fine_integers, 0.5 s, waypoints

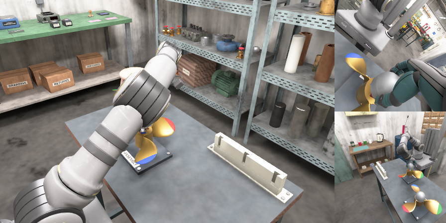R 393 225 154, 0 0 -100, -99 14 0, 50, tips 13 7 105, 18 69 105, 3 70 105. Base. Camera 64 -340 589, 51 67 -53, 79 -61 -1
39255,22524,15374,-20607,23669,-17,5042,1296,660,10485,1818,6944,10546,328,6979,10517,0,0,0

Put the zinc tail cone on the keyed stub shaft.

39086,22451,15258,-20921,23409,-20,3541,1493,4012,9736,1710,4664,10068,377,5801,10273,1,6,2
